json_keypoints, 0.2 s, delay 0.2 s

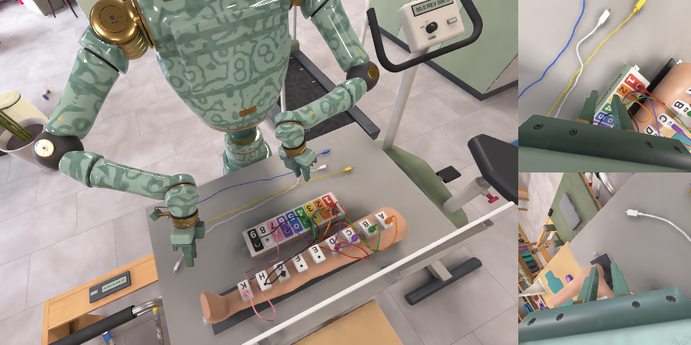R 465 -322 147, 48 -28 -83, -79 27 -55, 23. L 360 88 133, 24 14 -96, 88 39 27, 26. Base. Camera 716 -163 825, -52 15 -84, 40 91 -9
{"right": {"points": [408.1, -288.2, 246.8, 482.6, -328.0, 158.8, 448.4, -316.2, 135.1]}, "left": {"points": [331.9, 71.6, 248.9, 380.4, 96.9, 139.6, 339.8, 78.8, 127.1]}, "base": [0.0, 0.0, 0.000]}

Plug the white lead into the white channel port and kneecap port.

{"right": {"points": [380.1, -310.3, 231.7, 453.9, -352.0, 144.0, 415.6, -352.2, 122.8]}, "left": {"points": [311.8, 100.7, 240.6, 354.9, 138.0, 132.5, 311.5, 126.9, 121.3]}}
